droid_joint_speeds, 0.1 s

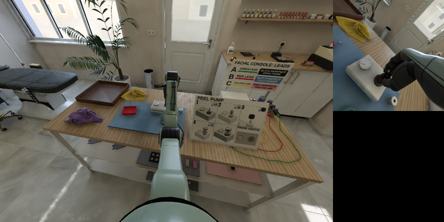R joints 0 57 64 3 -84 -6, 876 32 146, 0 -1 -100, 99 11 0, 19, tips 19 35 149, 32 73 151, 8 73 150, -14 50 68. Torso joints 553. Camera 114 3 691, 75 3 -66, 4 -100 0

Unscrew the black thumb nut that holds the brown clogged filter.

[0.20, 0.25, -0.54, 0.85, 0.00, -1.34, 0.97, 0.000, 0.000, 0.000, 0.000, 0.000, 0.000, 0.000, 0.000, 0.000, 0.000, 0.012, -0.012, 0.000]
